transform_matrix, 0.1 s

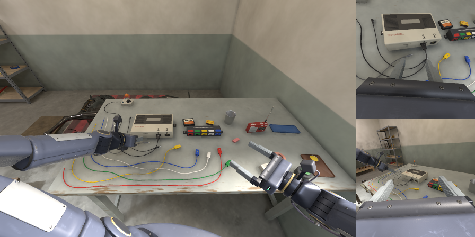R 364 -160 286, 64 77 -7, 77 -64 -1, 110. L 473 300 153, 71 -16 -69, -12 -99 10, 49. Camera 54 14 701, 73 12 -67, 17 -99 0
right matrix: 0.057 0.769 0.636 0.364 0.047 -0.639 0.768 -0.160 0.997 -0.014 -0.072 0.286; gripper: 0.110
left matrix: 0.698 -0.123 0.706 0.473 -0.014 -0.987 -0.158 0.300 0.716 0.100 -0.691 0.153; gripper: 0.049

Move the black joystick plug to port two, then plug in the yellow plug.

right matrix: 0.056 0.770 0.636 0.364 0.046 -0.638 0.769 -0.160 0.997 -0.013 -0.071 0.287
left matrix: 0.718 -0.068 0.693 0.486 0.020 -0.993 -0.118 0.283 0.696 0.099 -0.711 0.137; gripper: 0.042
